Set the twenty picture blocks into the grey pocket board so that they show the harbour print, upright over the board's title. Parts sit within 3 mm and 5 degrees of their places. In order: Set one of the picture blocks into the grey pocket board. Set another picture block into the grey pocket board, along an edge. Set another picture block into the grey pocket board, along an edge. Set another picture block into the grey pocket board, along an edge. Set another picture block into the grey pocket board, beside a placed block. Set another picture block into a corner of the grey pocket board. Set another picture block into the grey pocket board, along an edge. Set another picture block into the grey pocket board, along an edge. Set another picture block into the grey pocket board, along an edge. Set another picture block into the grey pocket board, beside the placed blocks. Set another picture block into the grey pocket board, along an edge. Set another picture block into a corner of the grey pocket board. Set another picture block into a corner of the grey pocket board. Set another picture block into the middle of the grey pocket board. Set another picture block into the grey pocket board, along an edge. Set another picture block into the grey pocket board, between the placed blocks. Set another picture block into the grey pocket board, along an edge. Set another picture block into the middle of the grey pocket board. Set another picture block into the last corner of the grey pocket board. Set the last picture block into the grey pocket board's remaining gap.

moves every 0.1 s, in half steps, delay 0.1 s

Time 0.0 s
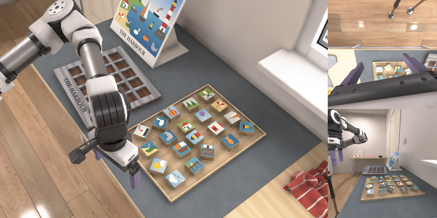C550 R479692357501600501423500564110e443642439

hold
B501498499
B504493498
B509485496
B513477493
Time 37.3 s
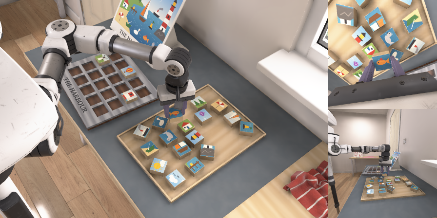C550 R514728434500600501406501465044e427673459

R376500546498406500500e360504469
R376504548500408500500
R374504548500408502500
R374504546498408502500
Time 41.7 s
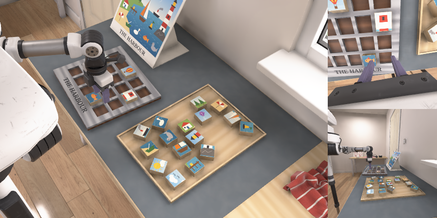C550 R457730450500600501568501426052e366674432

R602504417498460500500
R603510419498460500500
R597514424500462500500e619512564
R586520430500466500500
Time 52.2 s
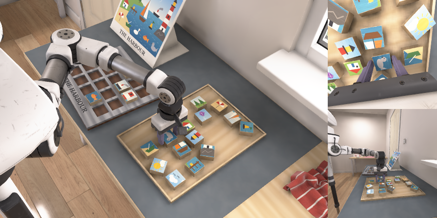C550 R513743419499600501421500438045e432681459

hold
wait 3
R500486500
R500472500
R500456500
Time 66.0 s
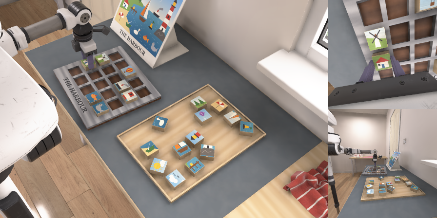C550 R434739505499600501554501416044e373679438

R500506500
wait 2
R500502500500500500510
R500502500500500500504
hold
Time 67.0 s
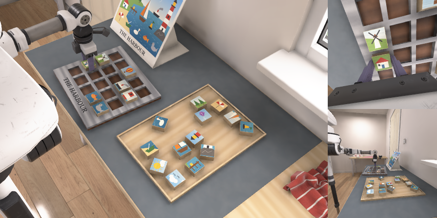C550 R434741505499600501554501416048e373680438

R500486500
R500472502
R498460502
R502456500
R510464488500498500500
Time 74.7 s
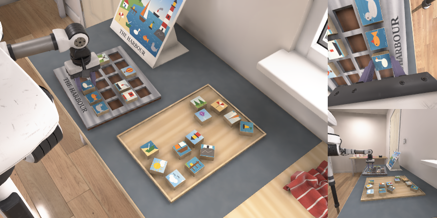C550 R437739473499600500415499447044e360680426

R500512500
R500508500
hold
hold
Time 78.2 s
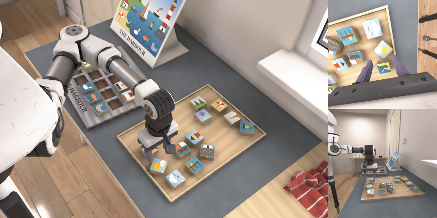C550 R506732393499600501420500439055e444677458

R552520441500498500500
R531520463
R514514484
R505506495500500498500
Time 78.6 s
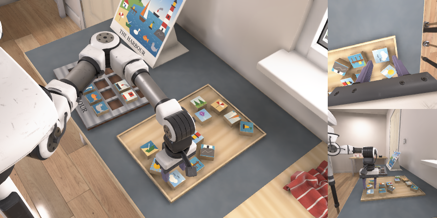C550 R517736380499600501421500438055e464678453

hold
hold
R500508502
R502518502
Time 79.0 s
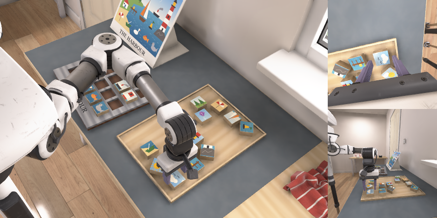C550 R518737380500600501421500438055e465679452

R502528502e498524498
R502530502e498524498
R500522500e498512500
hold
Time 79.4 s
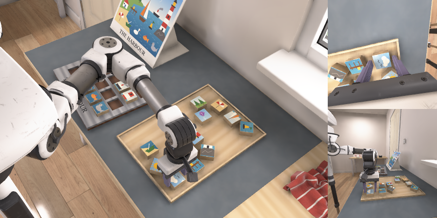C550 R518742380500600501421500438055e464683452

hold
R500498500500500500479
hold
hold
hold
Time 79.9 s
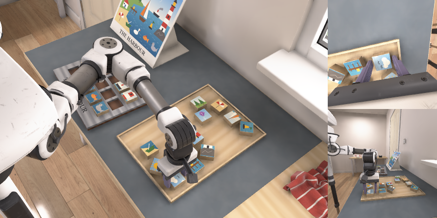C550 R519743380500600501421500438055e465683452

hold
hold
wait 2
R500488500
R500472500
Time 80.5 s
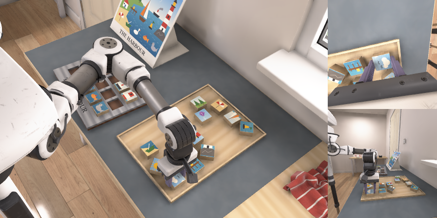C550 R518742380500600501421500438044e465683452

R500456502
R499452504500498500500
R494460515500490500500
R489472530500478500500
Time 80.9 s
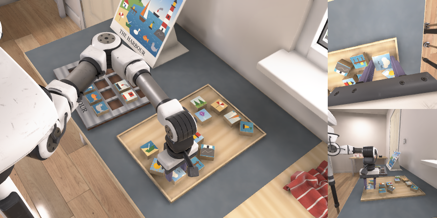C550 R518734380500600501422501437044e464679452

R477480558500460500500
R467484586500442500500
R458488608500428500500e377500527
R453490617500422500500e367506519
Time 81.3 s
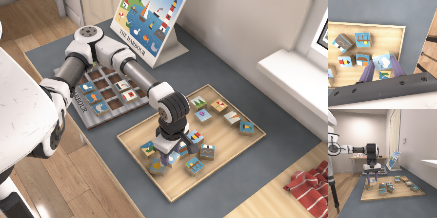C550 R513730394500600501447501415044e451676457

R452492619500418500500
R452492621500418502500
R450496619500418502500
R452496621502420502500
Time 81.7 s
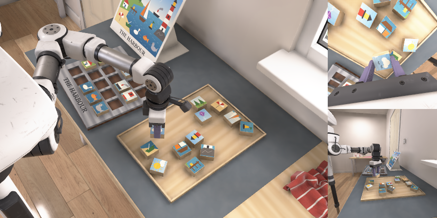C550 R503728419500600500503500400044e424677459

R452496621502420500500
R452496621500420500500e418504478
R450500621500418500500e432504478
R452502619500418502500e442504481
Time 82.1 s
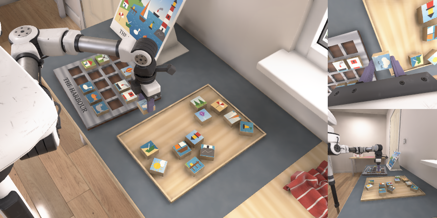C550 R492727444500600500558500418044e404676455

R452504619502418502500
R452502621502420500500
R450506619500420500500
R452506619500420500500
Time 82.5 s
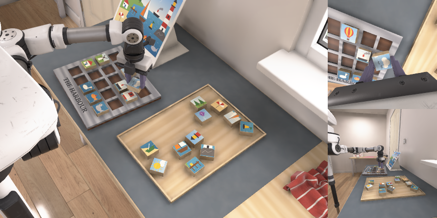C550 R482728469500600500593500464044e394676452

R452508621502418502500
R452508619502420502500
R455510612500424500500
R459512600500432500500
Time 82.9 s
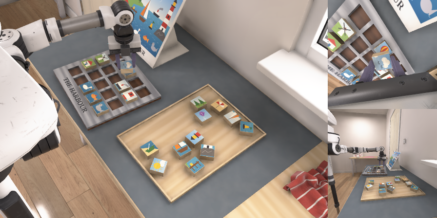C550 R472729494500600500598500522044e392676451

R471516573502450502500
R483520545502470502500
R495530521502488500500
R499536506e502526500
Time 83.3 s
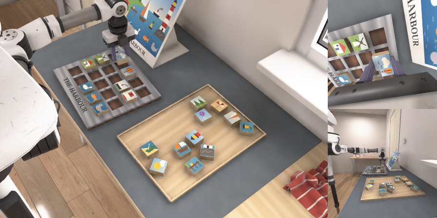C550 R466732508500600500585500552044e395677452

R502526500500500500500
hold
hold
hold
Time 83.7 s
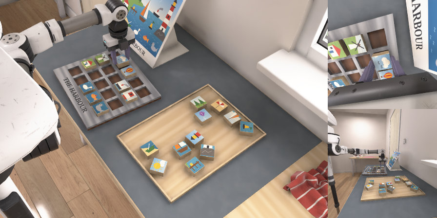C550 R466737508500600500585500552044e395680452

hold
R502504500
R502506500
R502508500
R502510500
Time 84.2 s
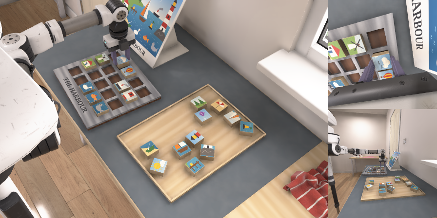C550 R467737508500600500585500552044e395681452

R500512500
R500512500
R500510498
R500506498
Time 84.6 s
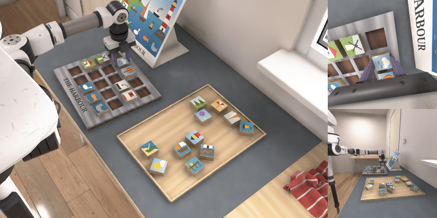C550 R467740508500600500585500552044e395682452

hold
R500502500
hold
R500502500500500500510
R500502500500500500504
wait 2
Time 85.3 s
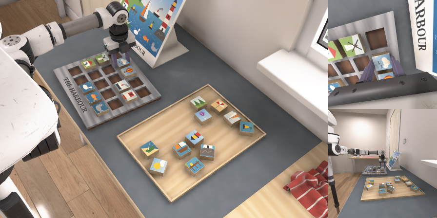C550 R467740508500600501585500552044e395682452

hold
hold
hold
hold
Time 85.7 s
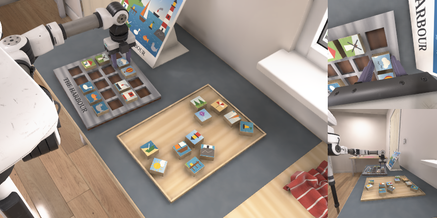C550 R467740508500600501585500552048e395682452

R500486500
R500472500
R500462500
R502460500
R513464492
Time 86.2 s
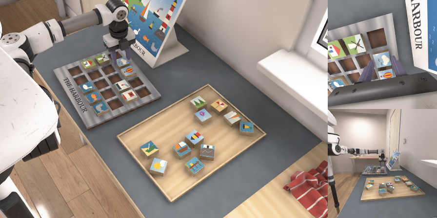C550 R467736508500600501585500552048e395680452

R529472481500498500507
R557482461
R582488445500496500500
R603494431
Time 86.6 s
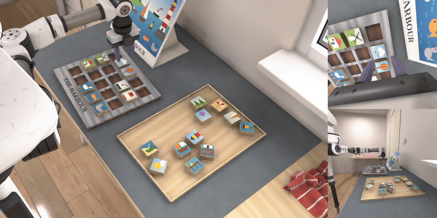C550 R473730504500600501585500553052e397677453

R610496426498496500500
R613498422498496500500
R613500422500494500500e582506518
R613504422
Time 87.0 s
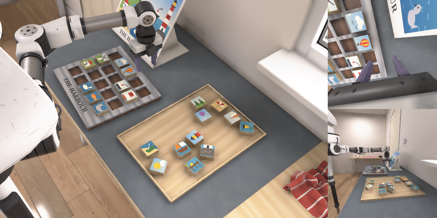C550 R495729489500600500583500556055e410676457

R613508422500496500500
R614512424500496500500
R614512424500494500500
R606516429
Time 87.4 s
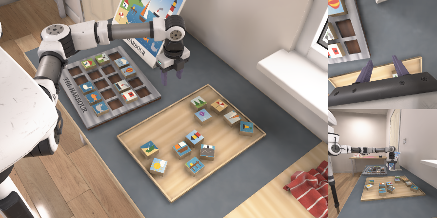C550 R519730472499600501581500558055e429677459

R595518435500496500500
R570524453
R544526471500498498500
R518518487
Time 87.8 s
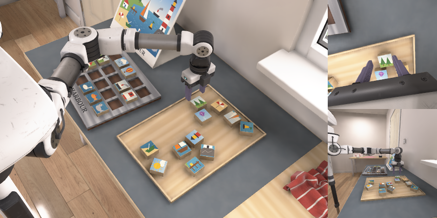C550 R538734459499600501580500561055e448678457

R505506495
hold
hold
R500508502
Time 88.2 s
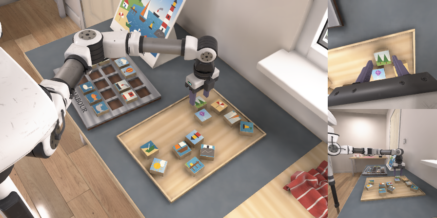C550 R541736457500600501579500561055e450679457

R500518502
R500528500
R502532500
R500522500
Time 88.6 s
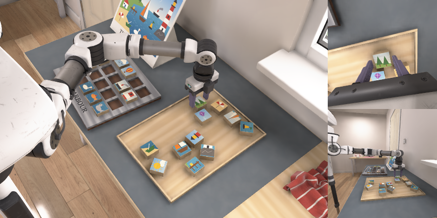C550 R541740458500600501579500561055e450681457

hold
hold
R500500500500500500479
hold
hold
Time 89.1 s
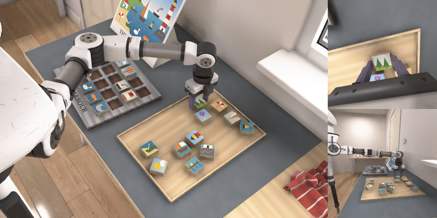C550 R541742458500600501579500561055e450682457

hold
hold
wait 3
R500486500
R500470500
